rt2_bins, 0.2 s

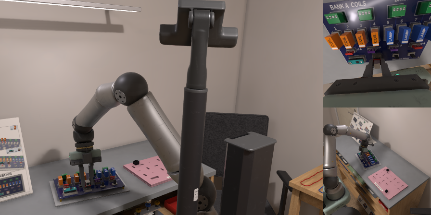R 431 186 54, -29 7 -95, -22 -98 -1, 21. Base. Camera -531 623 625, 75 -61 -25, -62 -78 4

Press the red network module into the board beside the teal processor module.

0 129 128 134 128 128 128 255 128 128 128
